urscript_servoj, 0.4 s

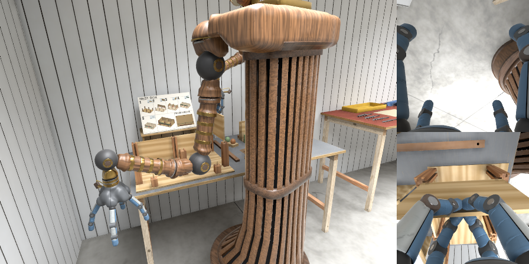R joints 42 100 -102 137 89 -73 -18, 447 -104 345, -2 2 -100, -37 93 2, 7, tips 0 -13 177, 11 -3 176, -2 14 177, -14 4 176. L joints 84 6 -4 108 1 -114 73, 160 721 78, 0 0 -100, 89 -45 0, 195, tips 0 110 179, 110 0 179, 0 -110 179, -110 0 179. Torso joints 456. Base. Camera -666 903 683, 76 -58 -30, -62 -78 -7
servoj([0.7388, 1.7448, -1.7862, 2.3894, 1.5505, -1.2772, -0.3161]) # right
rq_move(245) # right
set_thumb([0.000, -0.013, 0.177]) # right
set_index([0.011, -0.003, 0.176]) # right
set_middle([-0.002, 0.014, 0.177]) # right
set_ring([-0.014, 0.004, 0.176]) # right
servoj([1.4710, 0.1101, -0.0655, 1.8764, 0.0099, -1.9838, 1.2690]) # left
rq_move(0) # left
set_thumb([0.000, 0.110, 0.179]) # left
set_index([0.110, 0.000, 0.179]) # left
set_middle([0.000, -0.110, 0.179]) # left
set_ring([-0.110, 0.000, 0.179]) # left
set_torso([0.456])
set_base([0.000, 0.000, 0.0000])

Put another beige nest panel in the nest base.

servoj([0.7379, 1.7347, -1.8010, 2.3870, 1.5331, -1.2742, -0.3151]) # right
rq_move(255) # right
set_thumb([-0.005, 0.018, 0.152]) # right
set_index([-0.018, 0.018, 0.153]) # right
set_middle([0.016, -0.027, 0.140]) # right
set_ring([0.020, -0.019, 0.147]) # right
